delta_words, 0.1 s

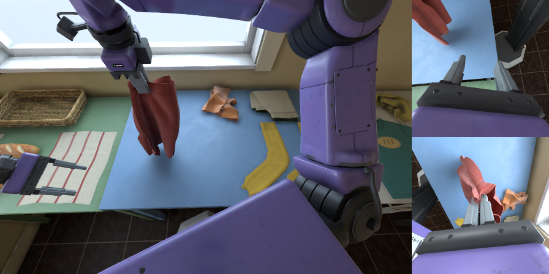R -157 255 315, -1 98 18, -5 -18 98, 7. L -378 443 135, 71 71 4, -18 24 -95, 60. Base. Head -24 57. Camera 1433, 0 84 54, 100 0 0

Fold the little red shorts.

R right 2 near 4 tipaway 0 close 2 L right 0 B500500500
